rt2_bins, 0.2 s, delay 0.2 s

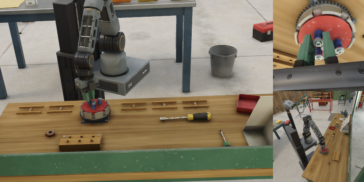R 118 -327 896, 0 -1 -100, 38 93 0, 19. Base. Camera 1025 -1490 1740, -43 76 -49, 88 47 -4

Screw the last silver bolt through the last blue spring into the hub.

0 128 128 128 129 127 45 255 128 128 128
